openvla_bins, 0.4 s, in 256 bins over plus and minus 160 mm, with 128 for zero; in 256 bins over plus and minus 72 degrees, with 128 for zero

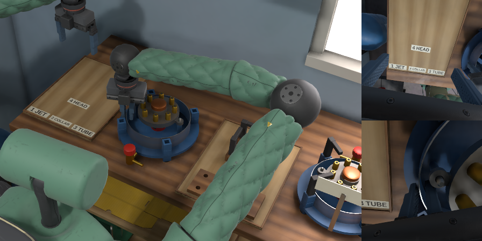R -161 -17 1652, -4 73 69, 99 13 -8, 13. L -309 -231 1635, -4 73 69, 85 38 -35, 110. Camera 1188, 4 -73 -69

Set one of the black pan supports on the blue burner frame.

131 104 104 128 129 129 66 128 128 128 128 128 128 255
